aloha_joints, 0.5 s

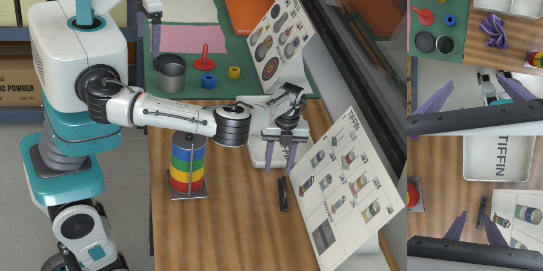R joints 93 43 -105 77 95 -78 -33, 546 -296 96, 0 -1 -100, 92 -40 0, 50. L joints 108 58 -81 129 113 -103 74, 319 220 280, 0 0 -100, 0 -100 0, 128. Torso joints 384. Base. Camera -258 -1398 1222, 36 71 -61, 91 -40 7
[1.876, 1.017, -1.406, 2.246, 1.970, -1.793, 1.288, 1.00, 1.623, 0.753, -1.833, 1.348, 1.655, -1.363, -0.579, 0.39, 0.384, 0.000, 0.000, 0.000]

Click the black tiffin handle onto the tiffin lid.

[1.876, 1.017, -1.406, 2.246, 1.970, -1.793, 1.288, 1.00, 1.548, 0.722, -1.823, 1.193, 1.652, -1.321, -0.654, 0.39, 0.384, 0.000, 0.000, 0.000]
